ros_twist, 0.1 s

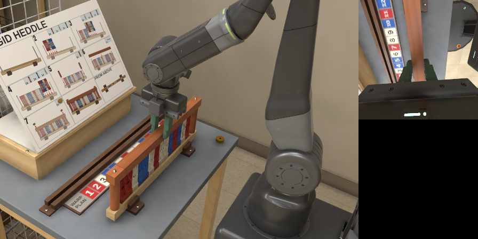R 407 4 157, 2 0 -100, -100 0 -2, 26. Base. Camera -11 744 801, 36 -73 -58, -86 -50 9

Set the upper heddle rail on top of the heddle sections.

twist: {linear: {x: -0.004, y: 0.009, z: -0.010}, angular: {x: 0.00, y: 0.00, z: 0.00}}
gripper: {position: 0.038}
cmd_vel: {linear: {x: 0.000, y: 0.000}, angular: {z: 0.00}}
